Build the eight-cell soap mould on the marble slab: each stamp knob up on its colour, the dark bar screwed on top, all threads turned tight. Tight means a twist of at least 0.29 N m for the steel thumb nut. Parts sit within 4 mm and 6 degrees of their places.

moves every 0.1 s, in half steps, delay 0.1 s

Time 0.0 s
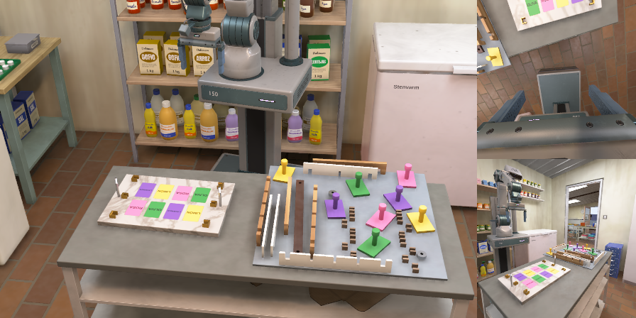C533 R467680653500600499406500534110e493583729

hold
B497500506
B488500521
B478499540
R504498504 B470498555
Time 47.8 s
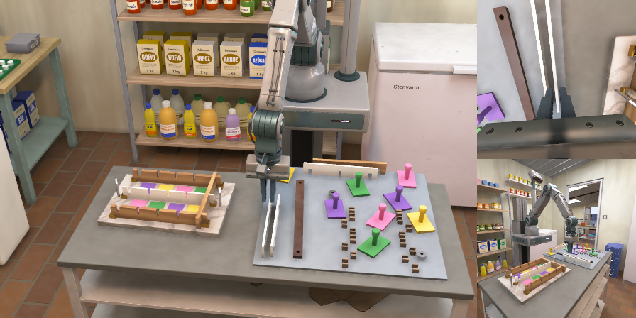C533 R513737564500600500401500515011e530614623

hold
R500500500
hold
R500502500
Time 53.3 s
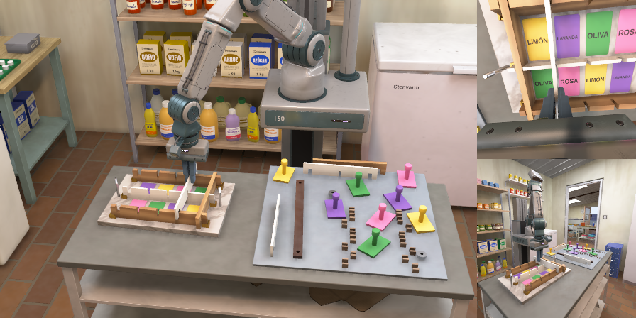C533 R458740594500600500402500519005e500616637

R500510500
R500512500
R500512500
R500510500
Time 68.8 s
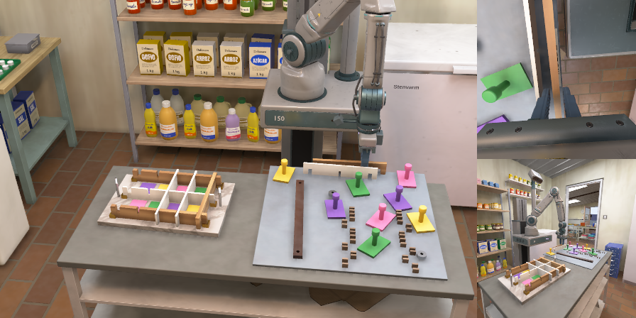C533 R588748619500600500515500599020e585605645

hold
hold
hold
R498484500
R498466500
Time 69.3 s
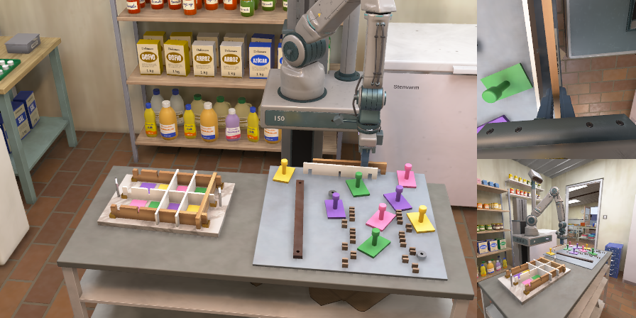C533 R588748619500600500515500599010e585605645

R498452500
R494446500500498500500
R478450498500496500500
R456456497500494500500
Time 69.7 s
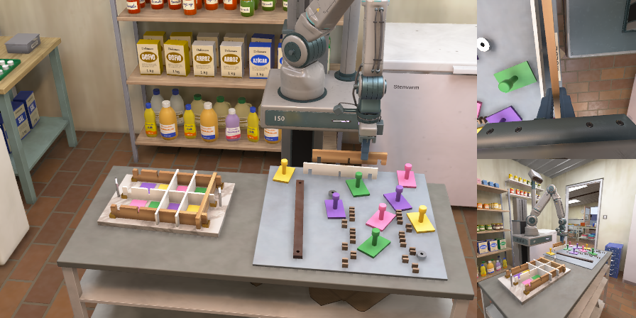C533 R587738619501600499514500599010e584599653

R424462491500490500500
R400466490500486500500
R380474488500480502500
R370480486500474502500
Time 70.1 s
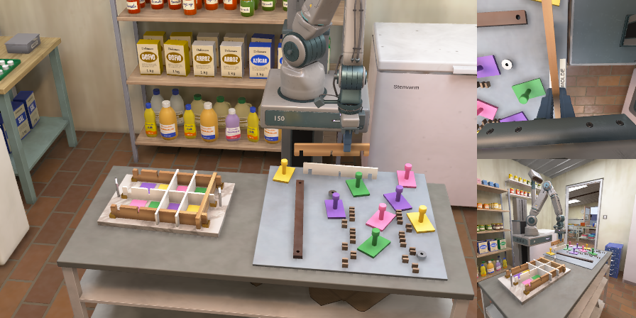C533 R570730617501600499506501600010e573593657

R366484487500470502500
R366488487500466500500
R366492487500462500500
R364494485500460502500
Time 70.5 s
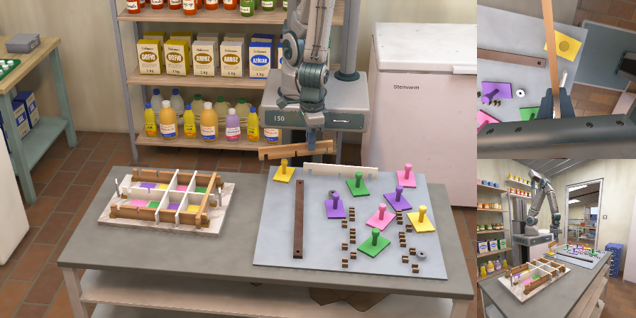C533 R543727615501600499483501599010e557591655

R364494487500458502500
R364496487500458502500
R364498487500456502500e435516473
R364500487500454502500e433520473
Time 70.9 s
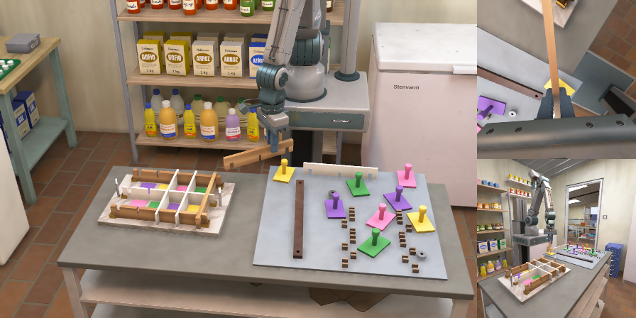C533 R514726612501600499455501589010e543592651

R366500487500454500500e428524475
R364500485500454500500
R364500485498456502500
R366502485498456502500
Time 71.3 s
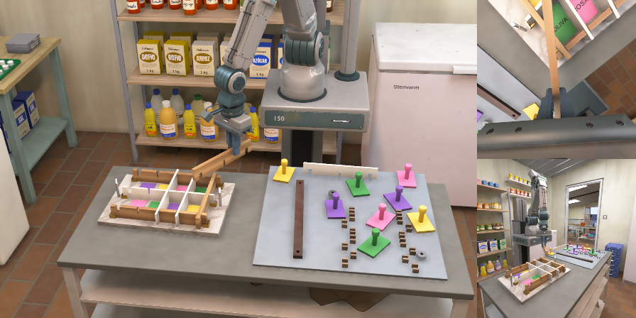C533 R486726609501600500428500570010e528597645

R366502487498458502500
R364504487500460500500
R364504487500462500500
R364506487498466502500
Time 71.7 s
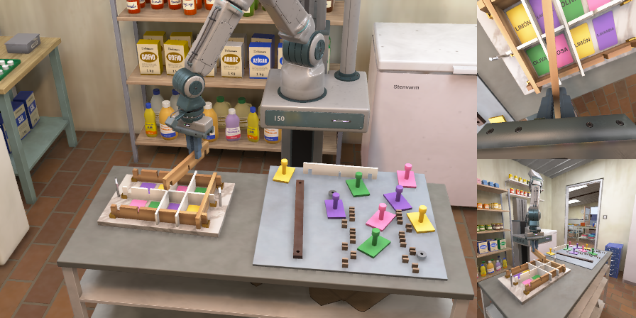C533 R458727606501600500411500546010e511605643

R366508487498470502500
R368512487498474500500
R378518486498478500500
R394520488498484502500
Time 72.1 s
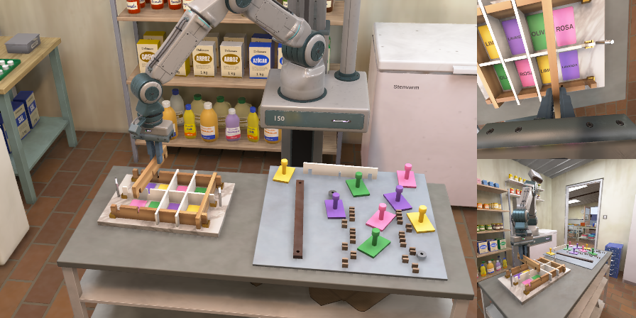C533 R430729603501600500403501526010e493617641

R424522491498490502500
R454522493
R480516496500498502500
hold
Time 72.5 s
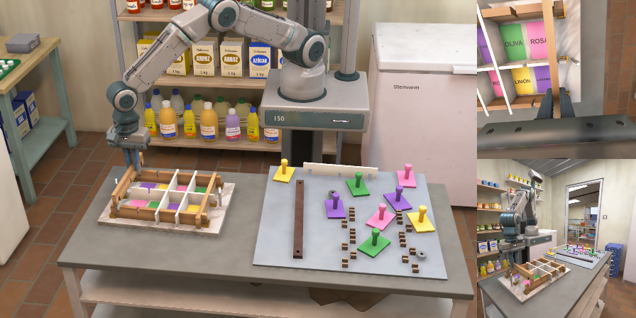C533 R416734602500600499402501519010e482630641

hold
hold
hold
R502502498
hold
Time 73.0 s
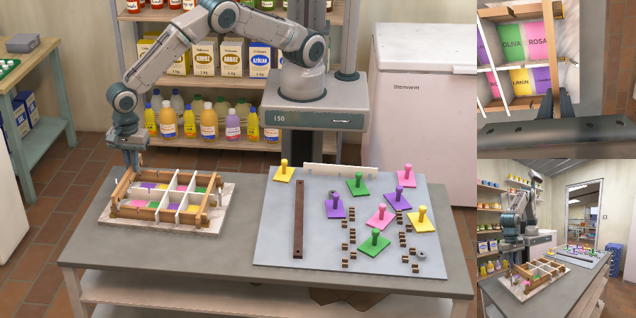C533 R416734602500600499402500519010e481631641

R500504500
R500506500
R500508500
R500510500
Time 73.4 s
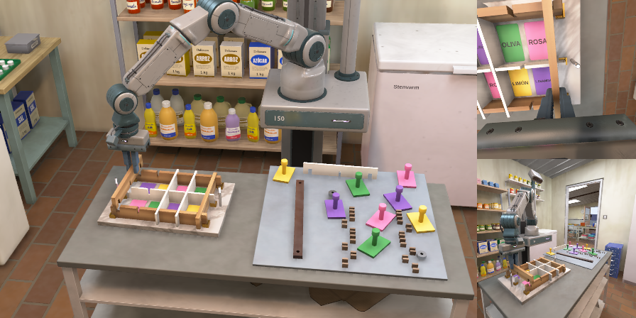C533 R416735601500600499402500519010e481632640

R500510500
R500510500
R500510500
R500510500
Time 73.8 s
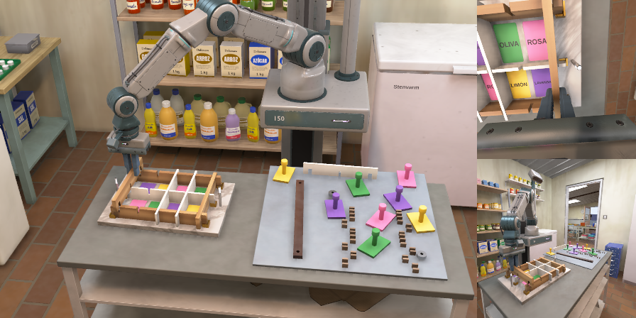C533 R416737601500600499402500519010e481633640

R500512500
R502510500
R502510500
R500510500
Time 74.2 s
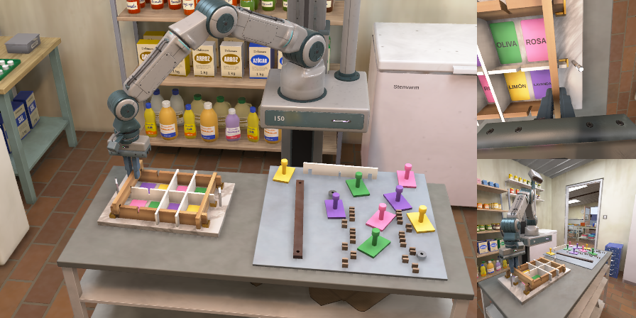C533 R416740601500600499402500519010e480634640

R500512500
R500510500
R500510500
R500510500
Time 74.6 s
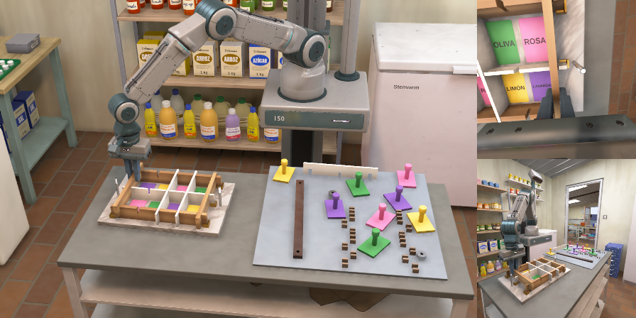C533 R416742601500600499402500519010e480635639

R500512500
R500510500
R500510500
R500510500
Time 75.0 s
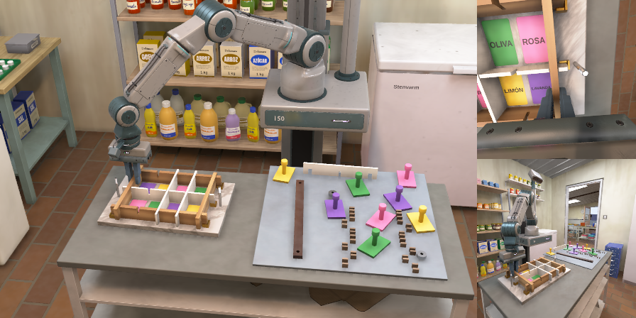C533 R416745601500600499402500519010e479637639

hold
hold
R500504500500500500511
hold
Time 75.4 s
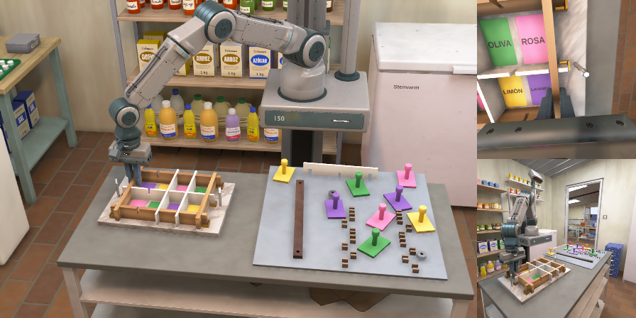C533 R416745601500600499402500519010e479637639

R500502500
hold
hold
hold
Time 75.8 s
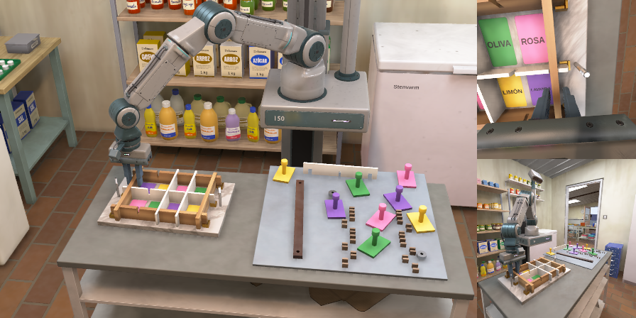C533 R416746601500600500402500519021e479638639

R500480500
R502462500
R514456502500498500500
R534466505500496500500
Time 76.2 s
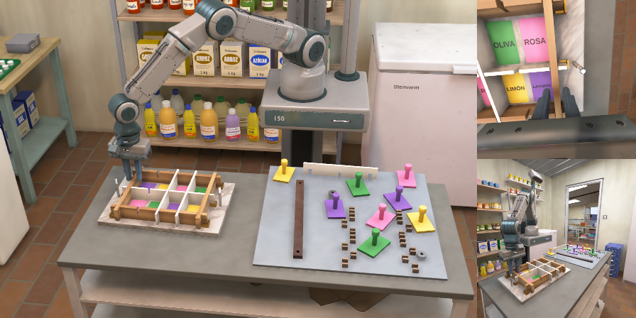C533 R416741601500600499402500519021e480635639

R564472507500490500500
R594476510500482500500
R618482512500472500500
R632486515500466500500
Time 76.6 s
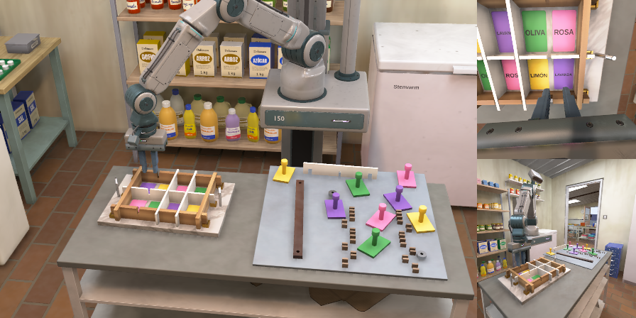C533 R431735603499600499400499510021e487624641

R636492515500460500500
R636494515500456498500
R636496515502450498500
R636496515502448500500
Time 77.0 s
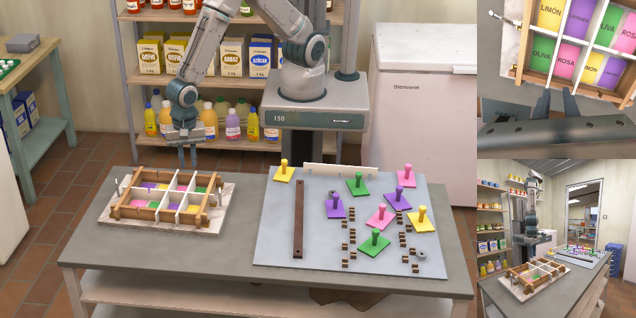C533 R459734606499600499402499480021e500609645

R636498515500446500500
R636500515500444498500
R634500515500444498500
R634500513500444500500
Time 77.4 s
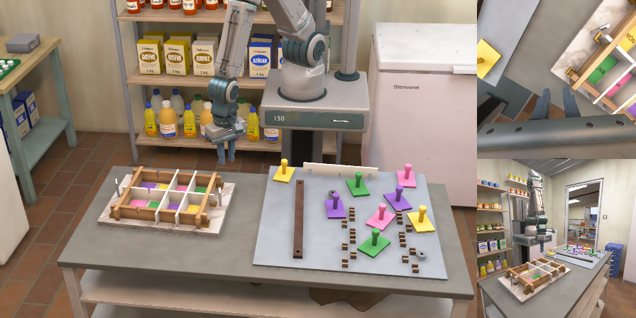C533 R487734610500600499417499444021e511601648

R634500515500446500500
R634502515502446500500
R634504515502450500500e568486493
R634504515500454498500e570490491
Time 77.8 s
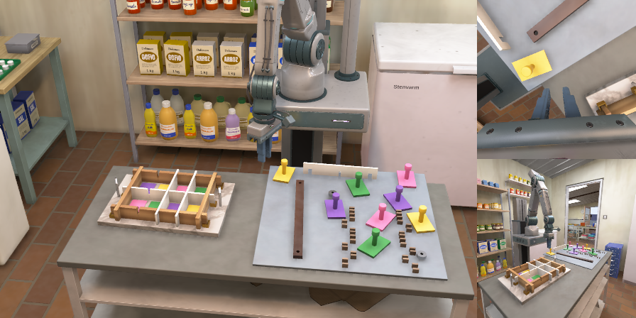C533 R515734613499600499445499416021e524596649

R634506515500458498500e570492491
R632508513500462500500e570498489
R624512514500470500500e570504485
R608516512500478500500
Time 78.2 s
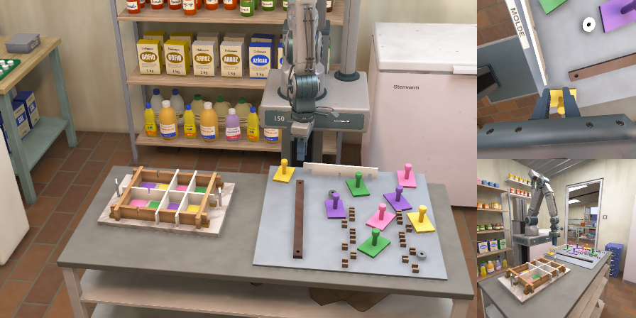C533 R543735616499600499472499404021e539594647

R576520509500486498500
R548520505500492498500
R520514504
hold
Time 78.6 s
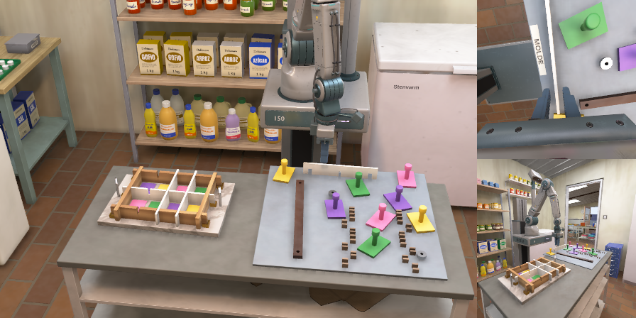C533 R558739617500600499481499402021e550596643

R500500500
hold
R500502500
R500520500
